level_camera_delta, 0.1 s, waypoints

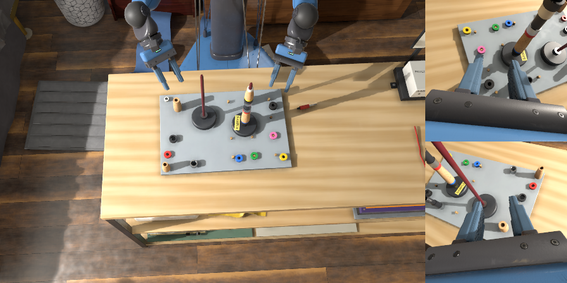R -129 1088 633, 42 64 -64, -83 0 -55, 41. L 209 1123 640, -30 64 -71, -92 0 39, 41. Base. Camera 1290, 0 93 37, 100 0 0

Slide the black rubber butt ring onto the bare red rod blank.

R500510500500500500500 L500510500500500500500 B500500500
